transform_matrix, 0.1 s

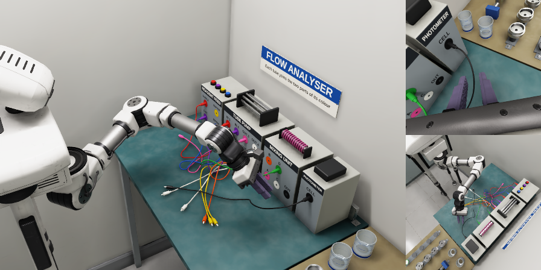R 765 -262 163, 47 -52 -72, -75 -67 -1, 23. Base. Camera 150 -954 1028, 40 71 -58, 87 -49 0
matrix: 0.477 -0.746 0.466 0.765 -0.539 -0.666 -0.515 -0.262 0.695 -0.005 -0.719 0.163; gripper: 0.023
base: 0.000 0.000 0.000

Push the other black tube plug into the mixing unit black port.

matrix: 0.297 -0.911 0.285 0.750 -0.652 -0.412 -0.637 -0.231 0.698 0.003 -0.717 0.156
